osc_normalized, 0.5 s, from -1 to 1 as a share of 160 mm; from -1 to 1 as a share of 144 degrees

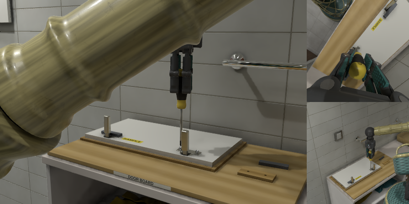R 636 -306 211, 1 0 -100, 95 30 1, 31. Camera -139 -635 344, 87 46 -21, 47 -88 0

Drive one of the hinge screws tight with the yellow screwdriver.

[0.003, -0.006, -0.003, -0.003, -0.001, 0.401, 0.62]
